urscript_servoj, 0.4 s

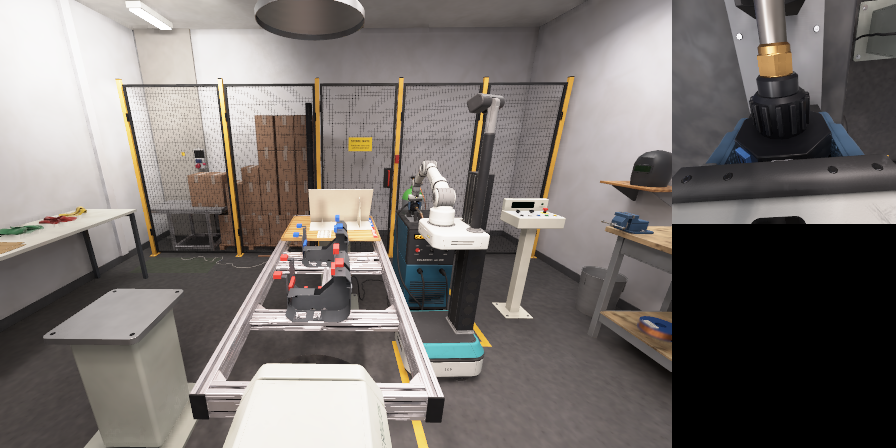R joints 94 64 58 0 54 -2, 12 -725 43, -1 -6 -100, 100 -3 -1, 78. Torso joints 605. Base. Camera 734 1636 638, -2 -96 -30, -100 2 0
servoj([1.6352, 1.1215, 1.0078, -0.0081, 0.9470, -0.0265])
rq_move(74)
set_torso([0.605])
set_base([0.000, 0.000, 0.0000])

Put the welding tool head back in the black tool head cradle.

servoj([1.6369, 1.1196, 1.0255, -0.0023, 0.9207, -0.0223])
rq_move(98)
